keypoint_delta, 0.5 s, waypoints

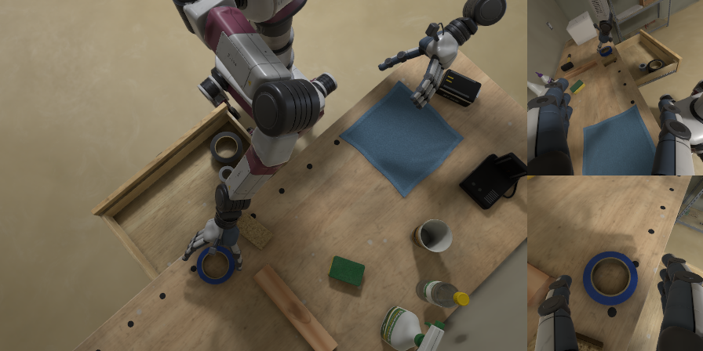R -154 1069 -19, -29 70 -65, -95 -12 29, 126, tips 0 -76 145, 23 74 146, 0 74 146, -23 74 147. L 340 871 423, -70 46 -55, -38 42 83, 126, tips 0 76 145, 23 -74 147, 0 -74 147, -23 -74 147. Camera 1306, -1 98 20, 100 1 0

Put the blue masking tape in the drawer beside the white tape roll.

R502522483490499499500499503t500500500i500499500m500500500r500500500 L500500500
